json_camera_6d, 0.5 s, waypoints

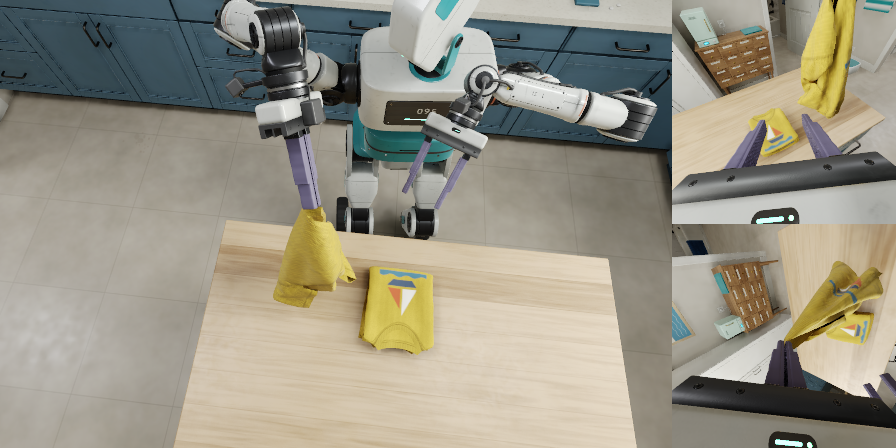R -42 -39 705, 17 92 34, 40 -38 83, 2. L 190 -63 935, -41 88 26, -88 -45 16, 66. Base. Camera 1155, 0 -40 -92
{"right": {"position": [-0.042, -0.039, 0.705], "rotation": [-0.898, 0.007, 0.439, 0.403, -0.384, 0.831], "gripper": 0.002}, "left": {"position": [0.190, -0.063, 0.935], "rotation": [-0.255, 0.161, -0.953, -0.877, -0.455, 0.158], "gripper": 0.066}, "base": [0.000, 0.000, 0.000]}

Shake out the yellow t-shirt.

{"right": {"position": [-0.034, -0.039, 0.708], "rotation": [-0.712, -0.130, 0.690, 0.676, -0.392, 0.623], "gripper": 0.000}, "left": {"position": [0.179, -0.059, 0.920], "rotation": [-0.242, 0.030, -0.970, -0.833, -0.518, 0.192], "gripper": 0.063}, "base": [0.000, 0.000, 0.000]}
